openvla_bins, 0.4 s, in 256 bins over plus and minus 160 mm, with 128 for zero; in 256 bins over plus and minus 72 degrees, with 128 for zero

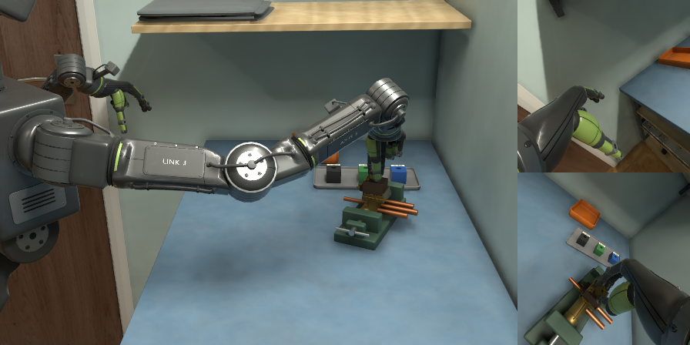R 250 1 1315, 2 91 41, 22 -41 89, 13, tips 11 33 124, 25 60 125, 5 61 124, -10 43 56, -22 42 51. L -328 -145 1631, 37 82 44, -35 56 -75, 96, tips 15 12 123, 24 -105 124, 6 -106 125, -10 -40 67, -21 -39 59. Base. Camera 653, -3 -92 -40

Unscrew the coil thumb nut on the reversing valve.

128 128 128 128 128 128 52 123 99 140 131 145 133 127 143 134 128 128 128 128 128 128 128 128 128 128 128 128 255 128 128 128 128 128 128 128 128 128 128 128 128 128 128 128 128 128 128
